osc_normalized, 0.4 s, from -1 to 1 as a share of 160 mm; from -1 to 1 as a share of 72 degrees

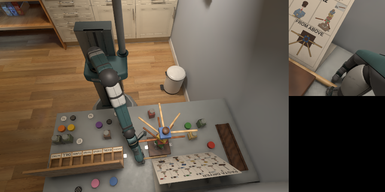R 678 276 17, 11 32 -94, 99 3 12, 7, tips 14 32 124, 15 63 126, 6 44 74. Base. Camera 841 231 1115, -51 7 -86, 9 100 3

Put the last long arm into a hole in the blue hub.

[0.000, 0.000, 0.000, 0.000, 0.000, 0.000, 1.00, -0.001, 0.047, -0.002, 0.011, -0.039, -0.001, 0.000, 0.000, 0.000, 0.000, 0.000, 0.000]
